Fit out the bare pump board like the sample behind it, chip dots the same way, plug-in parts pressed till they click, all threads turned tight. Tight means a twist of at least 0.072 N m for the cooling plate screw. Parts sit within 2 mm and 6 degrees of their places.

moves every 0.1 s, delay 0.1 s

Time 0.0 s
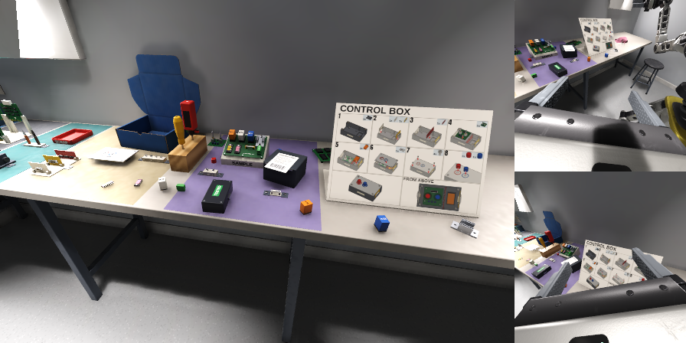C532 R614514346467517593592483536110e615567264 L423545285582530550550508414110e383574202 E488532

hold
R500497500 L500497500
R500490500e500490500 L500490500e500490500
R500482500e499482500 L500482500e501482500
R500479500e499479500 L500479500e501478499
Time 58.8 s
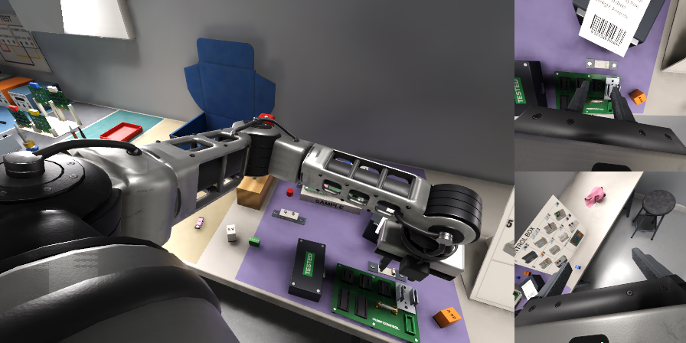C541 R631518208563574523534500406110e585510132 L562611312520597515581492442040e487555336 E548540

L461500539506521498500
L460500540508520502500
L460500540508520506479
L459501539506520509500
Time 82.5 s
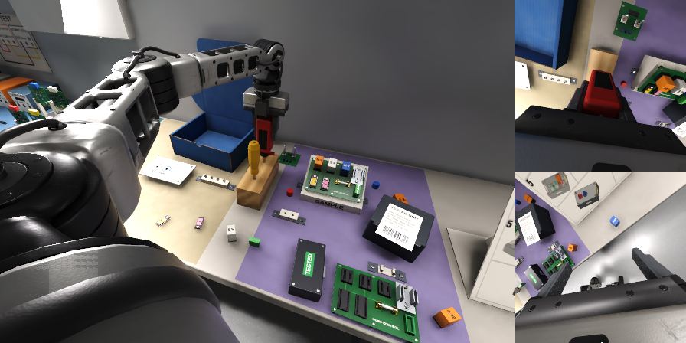C541 R603582257511591539576518438110e604563171 L504589395500600500594500466042e454534343 E548540

R441513545500477496500e502510550
R443510538500478495500e500506547
R445507531500479494500e498503544
R449505524500481494500e496500540
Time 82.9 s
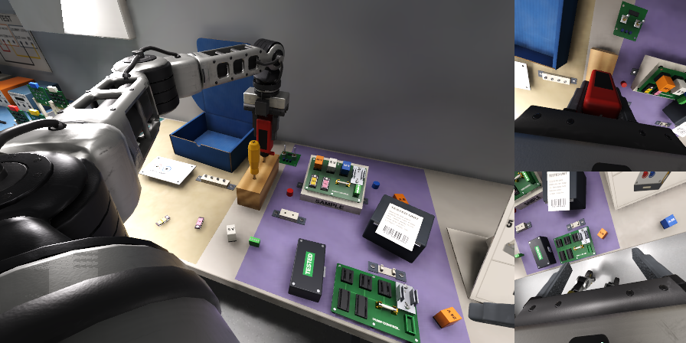C541 R578587274505591541594510466110e604566192 L504589395500600500594500466042e454534343 E548540

R455504519500483494500e496498535
R462503514501485494500e495497530
R469502510501488495500e495497524
R476502507500491496500e497497518
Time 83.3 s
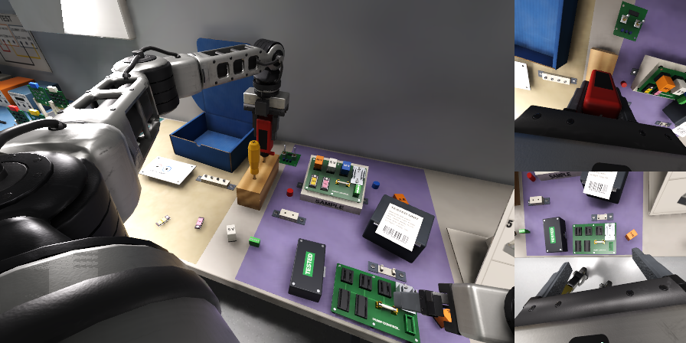C541 R559588281504590543600501490110e602565206 L504590395500600500594500466042e454534343 E548540

R484501504500494497500
R492501502500497499500
hold
R500500500500499500500
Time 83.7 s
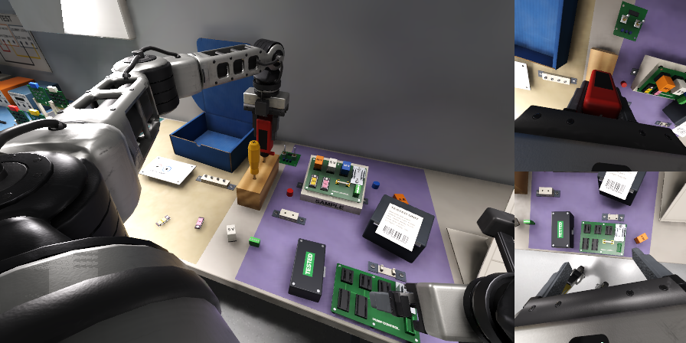C541 R556589282504590543600499494110e601565210 L504590395500600500594500466042e454534343 E548540

hold
hold
R500494500 L500495500
R499490501 L500487500
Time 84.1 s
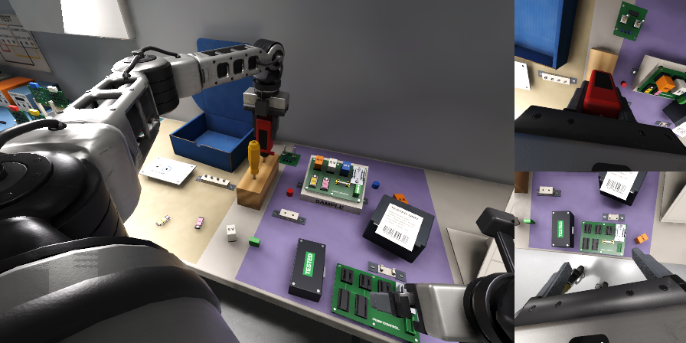C541 R556587282503590543600499495110e601564210 L504588394499600500594500466042e454534343 E548540

R495491505502498500500 L500472500
R489496511503495501500 L501459500
R479507521505491501500 L501453499
R472519529508488501500 L502455497
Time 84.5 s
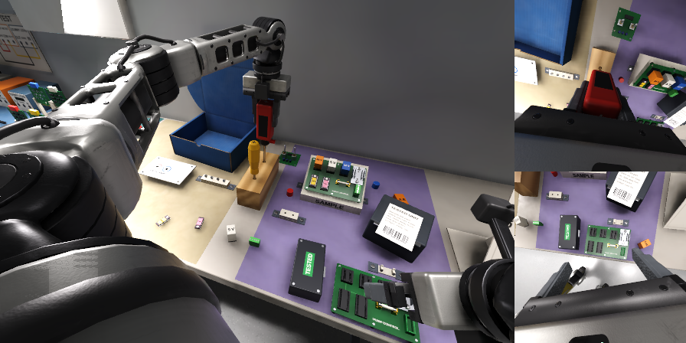C541 R551587287499588547600499503110e599564214 L505574395500600500594500466042e455529343 E548540

R473531527509488501500 L507464489
R480539521508491501460 L515474478
R489542511505495501460 L523485466500500500500
R496539504502498501460 L529494458
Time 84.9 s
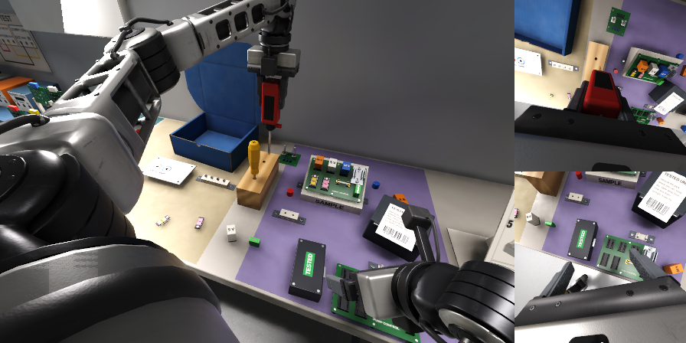C541 R542604297491583555599500516070e594573214 L512562383500600501594500466042e455525343 E548540

R499528500501499500460 L530499454
R500515499501500500460 L531500453e505498500
R500506500500500500463 L532500453
L532499453
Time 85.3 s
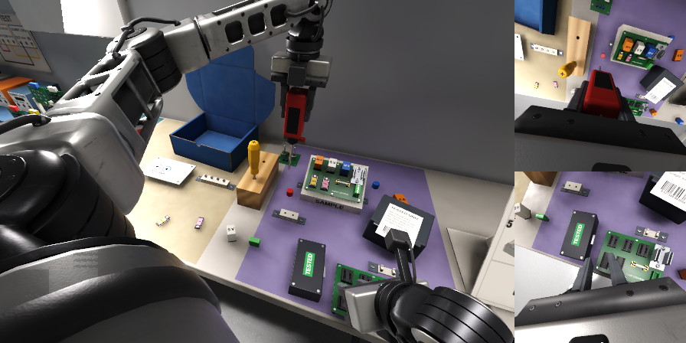C541 R542610297491583555599500517000e592576211 L524562366500600501594500466042e458525343 E548540

R500500500 L532499453
L531499454
L531499454
L531499453
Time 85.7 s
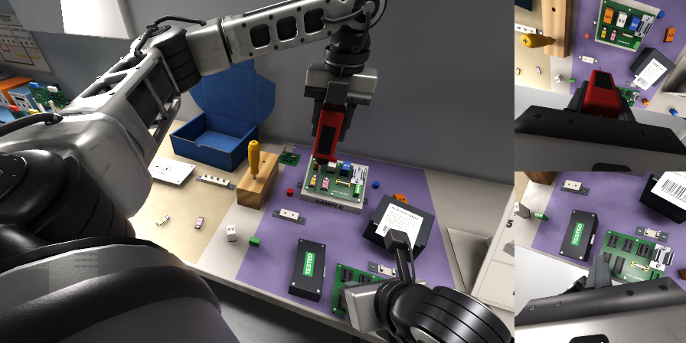C541 R542610297491583555599500517000e592576211 L538562345500600500594500466042e468524343 E548540

L532499453
L532499454
L531499454e534495492
L531499453e536493489
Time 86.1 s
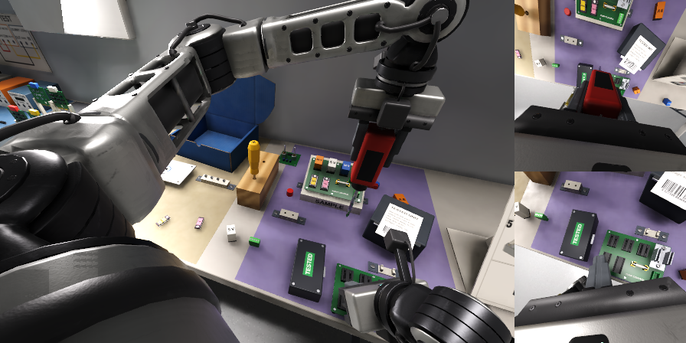C541 R542610297491583555599500517000e592576211 L552562325500600500594500466042e483523341 E548540

L531499454
L531499454
L531501455
L529505457
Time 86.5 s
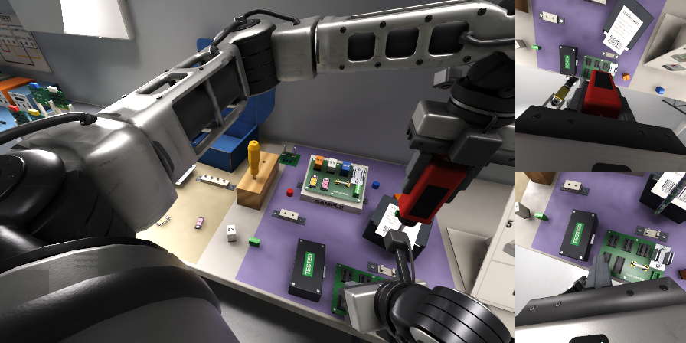C541 R542610297491583555599500517000e592576211 L567563303500600500594500466042e501521333 E548540

L523515465
L516523476
L508521488
L503514496
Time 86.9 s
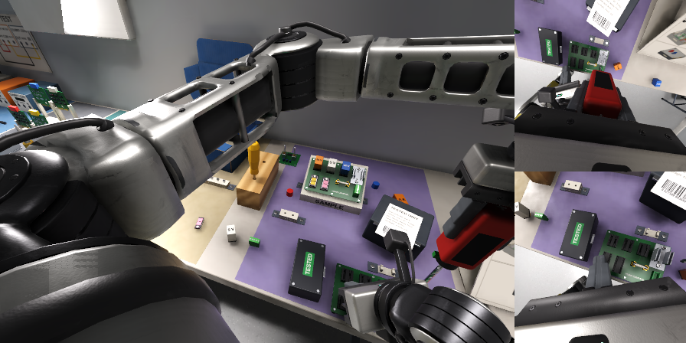C541 R542610297491583555599500517000e592576211 L573571294500600500594500466042e510525327 E548540

L500506500
hold
hold
R500507500 L500507500
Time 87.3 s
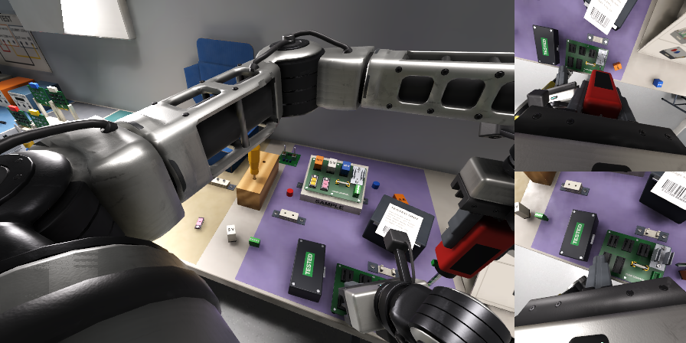C541 R542610297491583555599500517000e592576211 L573573294500600500594500466042e510525327 E548540

R500515500 L500515499
R500524500 L499522499
R500528499 L500523500
R500523499 L500519500
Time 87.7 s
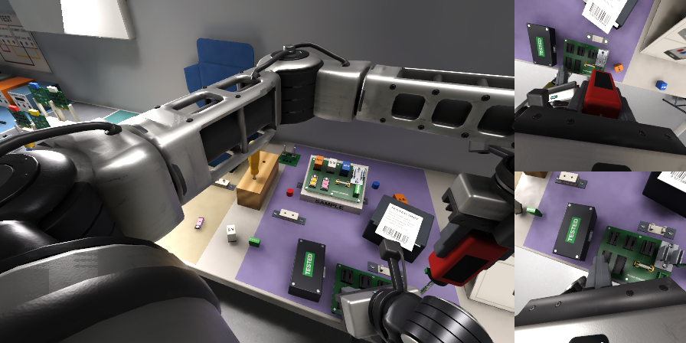C541 R542620297491583555599500517000e590580209 L573582293500600500594500466042e510530328 E548540

R500516500 L500512500500500499500
R499512500 L499508499
R499509500 L499507500
R500505500 L501510500
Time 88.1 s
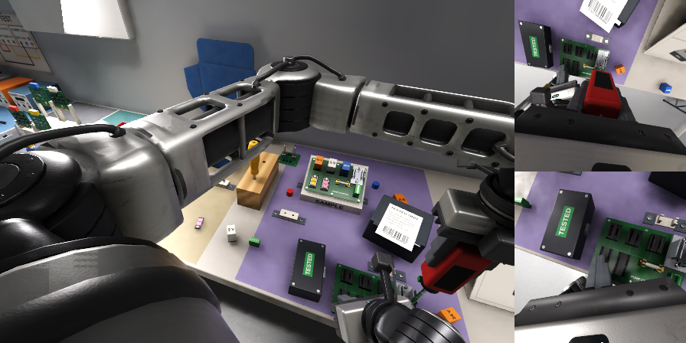C540 R542625297491582556599499517000e589582208 L573585294500600500594500466042e510532328 E548540

L501514500
L500515501
L500515501
hold
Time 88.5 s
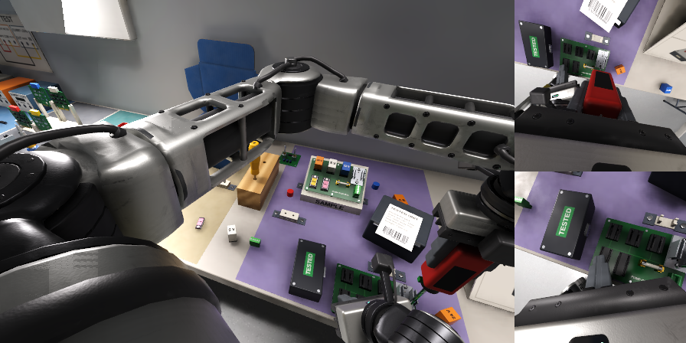C540 R542625297491582556599499517000e589582208 L573586294500600500594500466042e510532328 E548540

R500505500499500501500
hold
hold
hold
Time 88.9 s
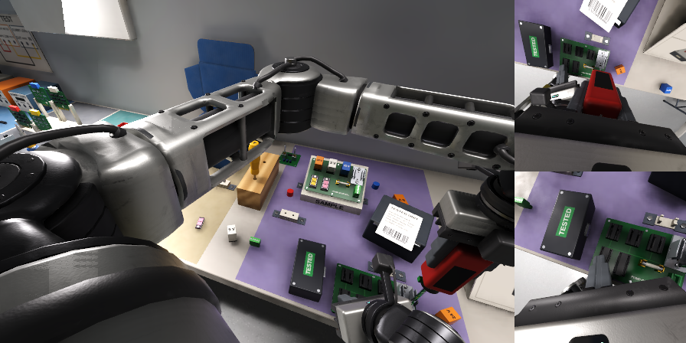C540 R542625297491582556599500517000e589582208 L573586294500600500594500466042e510532328 E548540

L501516501
L501517501
L500518501
hold
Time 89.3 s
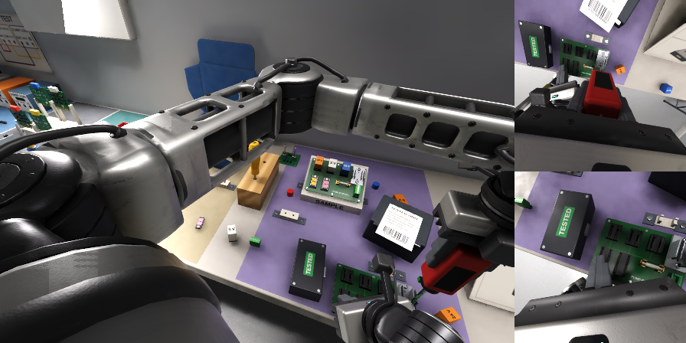C540 R542625297491582556599499517000e590582208 L574586294500600501594500466042e511532328 E548540

hold
hold
L501518501
hold
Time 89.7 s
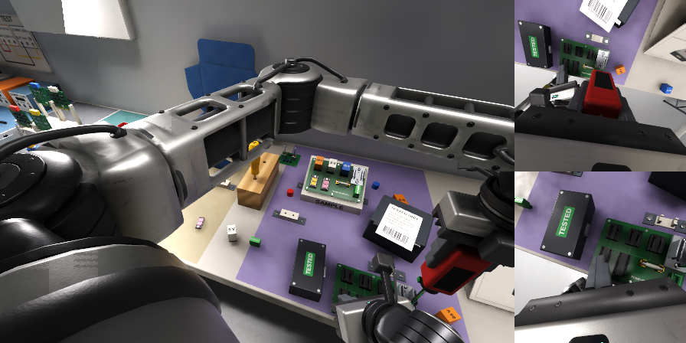C540 R542625297491582556599499517000e590582208 L574586294500600501594500466042e511533328 E548540

L500518501
hold
L500518502
hold
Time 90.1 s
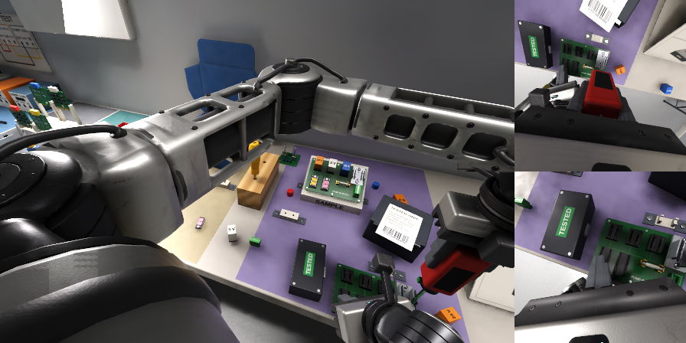C540 R542625297491582556599499517000e590582208 L573586294500600500594500466042e510533328 E548540

L501518501
L501517501
hold
hold
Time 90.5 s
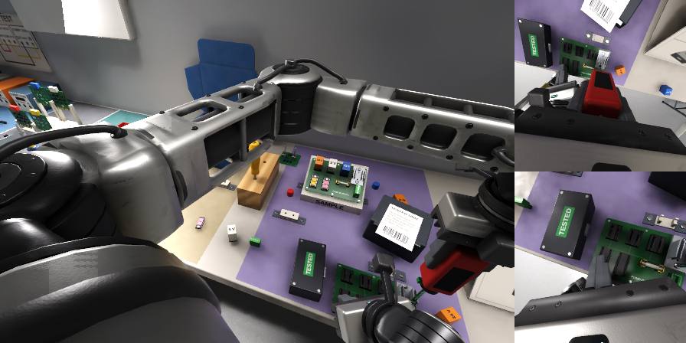C540 R542625297491582556599499517000e590582208 L573587294500600500595500468042e510533328 E548540

L501516501500496500500
L500515501500491500500
L500510501499492499500
L500505502
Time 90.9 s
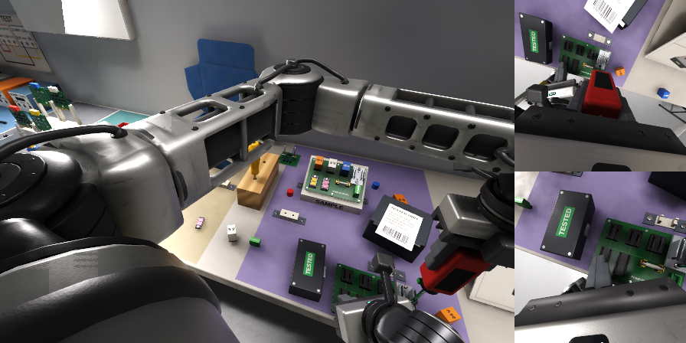C540 R542625297491582556599500517000e589582208 L573586294500600500597500476042e510533328 E548540

L500500501
L500494500
L501487501
L501482503500501500500
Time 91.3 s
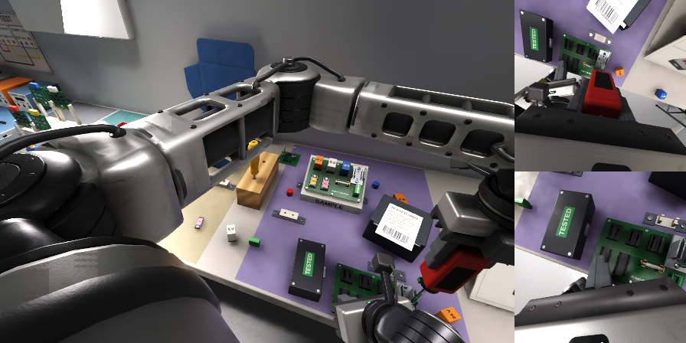C540 R542625297490582556599500517000e589582207 L573583294501600500597499476042e509532328 E548540

L505486512500504500500
L508492521500506500500
L508497523500506500500
L507499519500506500500
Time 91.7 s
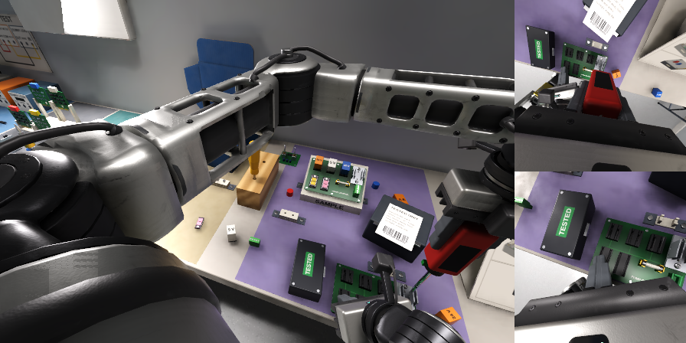C540 R542625297490582556599500517000e589582207 L576580301500600500595500469042e509530329 E548540

L504500511
hold
hold
L500500500
hold
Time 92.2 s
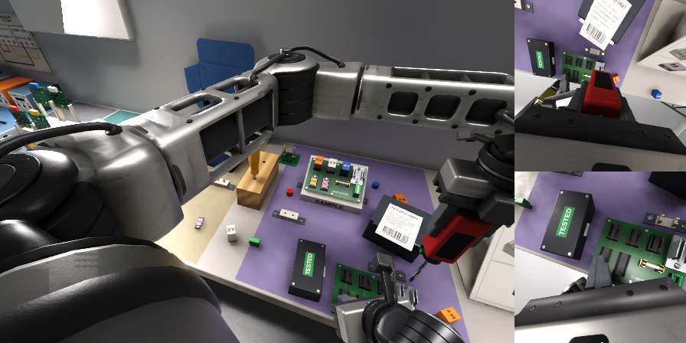C540 R542625297490582556599500517000e589582207 L577580303500600500594500466042e509530329 E548540

hold
L500506500
L500511500
L500512500
L500509500
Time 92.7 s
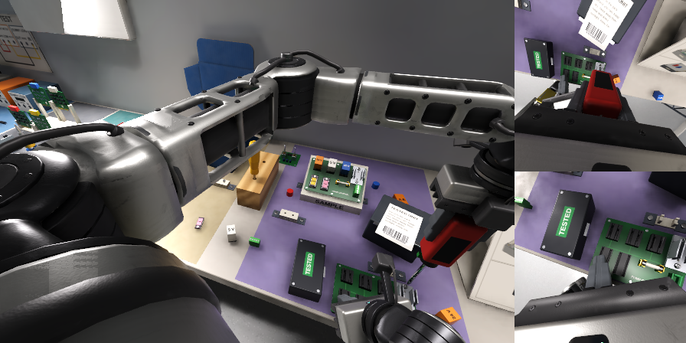C540 R542625297490582556599500517000e589582207 L577584303500600500594500466042e509532329 E548540

L500507501
L500507501
L500510500
L500514500
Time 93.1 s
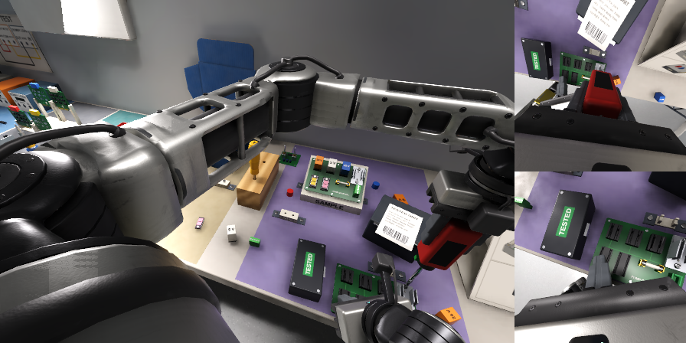C540 R542625297491582556599500517000e589582208 L577586304500600500594500467042e509532329 E548540

L500515500
hold
hold
L500517501
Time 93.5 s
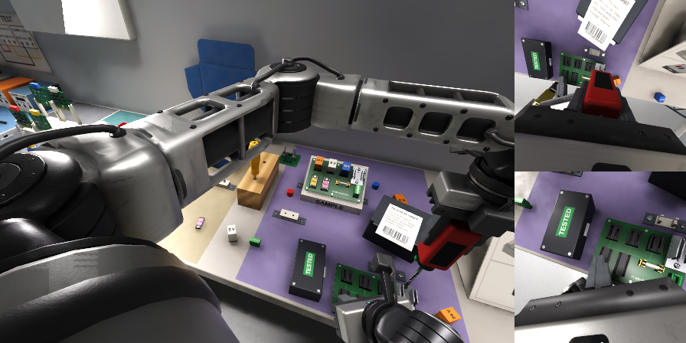C540 R542625297491582556599500517000e589582208 L577586304500600500594500467042e510533329 E548540

L500518501
L500519501
hold
hold
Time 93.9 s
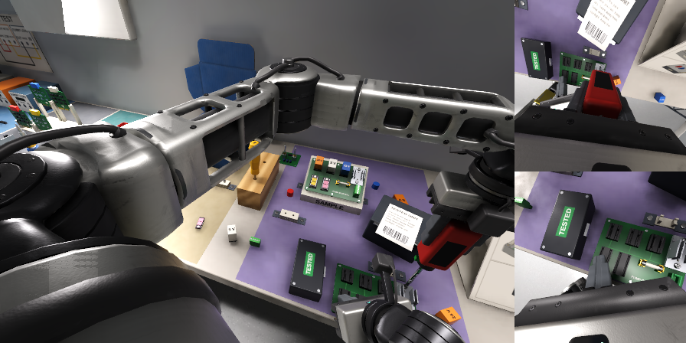C540 R542625297491582556599499517000e590582208 L577586304500600500594500467042e510533329 E548540

hold
L500519501
hold
L500519501
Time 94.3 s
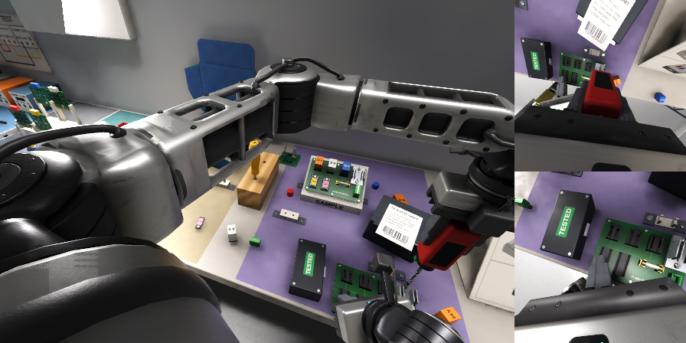C540 R542625297491582556599499517000e590582208 L577586304500600500594500467042e510533329 E548540

hold
L500520500
hold
hold
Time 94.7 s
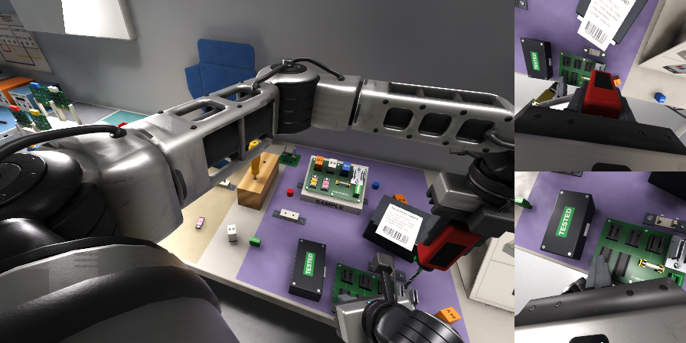C540 R542625297491582556599499517000e590582208 L577586304500600500594500467042e510533329 E548540

L500520501
hold
hold
hold
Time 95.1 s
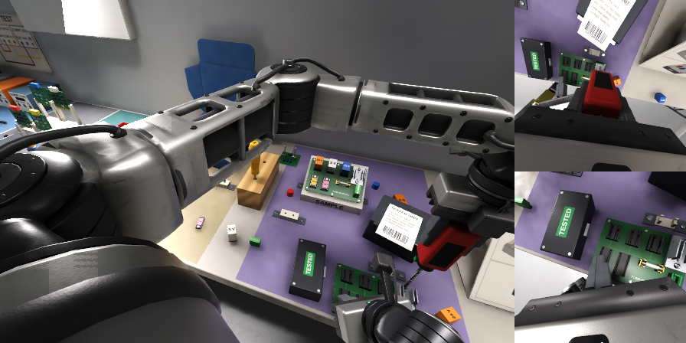C540 R542625297491582556599499517000e590582208 L577587304500600500594500467042e510533329 E548540

hold
L501518500500502500500
hold
hold
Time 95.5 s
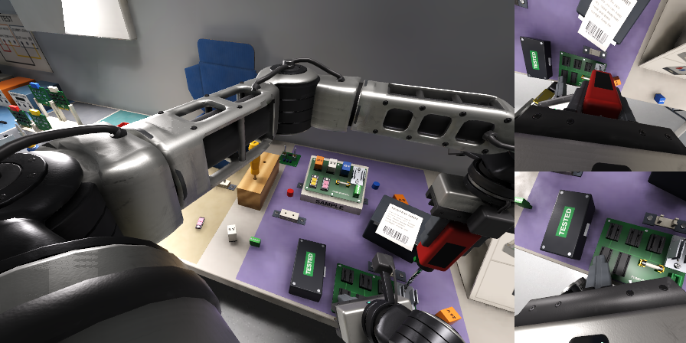C540 R542625297491582556599499517000e590582208 L577587304500600500595500468042e510533329 E548540

L500518501
hold
L500517501499496500500
L500516501500491500500
L500511501500493500500
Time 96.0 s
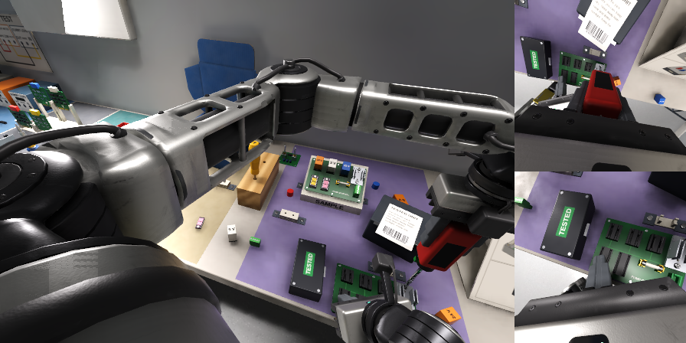C540 R542625297491582556599499517000e589582208 L577587304500600500596500472042e510533329 E548540

L500506501
L500501501499499500500
L500496501
L500491500
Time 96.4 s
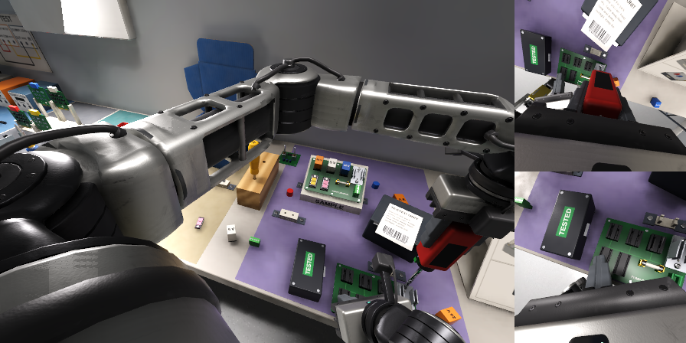C540 R542624297490582556599500517000e589582207 L577586303500600500597500476042e509533329 E548540

R500504500 L499484500
R500499500 L498472503
R500491500 L495461508
R500475500 L486459518
